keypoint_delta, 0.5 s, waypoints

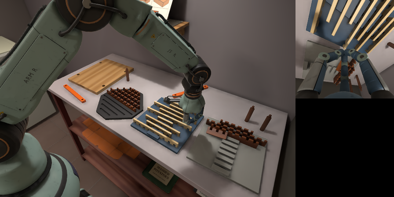R 160 519 498, 8 99 12, 59 -14 80, 0, tips 0 -10 147, 7 3 148, -7 3 148. Camera 1455, -2 63 78, 100 3 0

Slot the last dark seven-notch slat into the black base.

R517490495494502491509498512t500494499i508505499m493506499
